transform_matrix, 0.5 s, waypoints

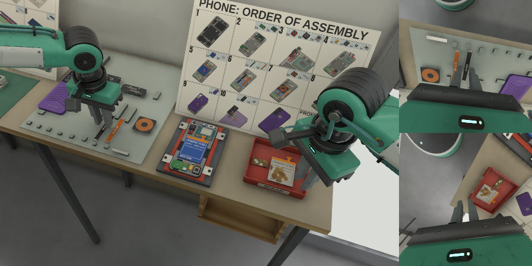R 401 -393 110, 0 0 -100, 92 39 0, 13. L 598 47 29, 0 0 -100, 30 95 0, 18. Camera 97 -178 594, 64 -2 -77, 2 -100 5
right matrix: -0.392 0.920 0.000 0.401 0.920 0.392 -0.001 -0.393 -0.001 0.000 -1.000 0.110; gripper: 0.013
left matrix: -0.955 0.297 0.004 0.598 0.297 0.955 -0.001 0.047 -0.004 0.000 -1.000 0.029; gripper: 0.018

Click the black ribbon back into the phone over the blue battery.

right matrix: -0.379 0.925 -0.001 0.401 0.925 0.379 0.001 -0.393 0.001 -0.001 -1.000 0.110
left matrix: -0.954 0.299 -0.001 0.599 0.299 0.954 0.009 0.051 0.004 0.009 -1.000 0.024
